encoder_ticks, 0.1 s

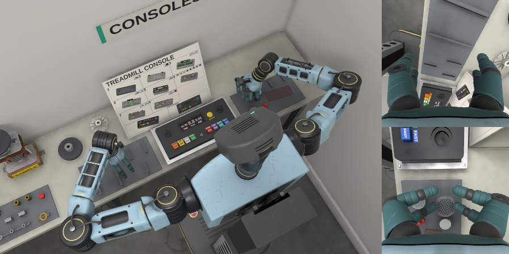R joints 65 73 -86 105 100 -61 25, 425 -263 65, 0 40 -91, 100 0 0, 20, tips 19 -18 109, 19 19 109, -19 22 112, -19 -22 112. L joints 69 87 -79 125 -97 83 55, 367 343 131, 0 0 -100, 96 28 0, 112, tips 19 66 131, 19 -66 131, -19 -66 131, -19 66 131. Torso joints 677. Base. Camera -118 263 1435, 34 -17 -92, -45 -89 0
2789,2881,1070,3247,3185,1357,2330,20,19,-18,109,19,19,109,-19,22,112,-19,-22,112,2829,3035,1153,3471,946,2987,2675,112,19,66,131,19,-66,131,-19,-66,131,-19,66,131,677,0,0,2048

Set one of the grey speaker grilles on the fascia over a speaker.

2821,2850,1091,3305,3160,1322,2438,21,19,-18,109,19,18,109,-19,9,103,-19,-8,102,2829,3034,1153,3469,946,2987,2674,112,19,66,131,19,-66,132,-19,-66,132,-19,65,132,677,0,0,2048
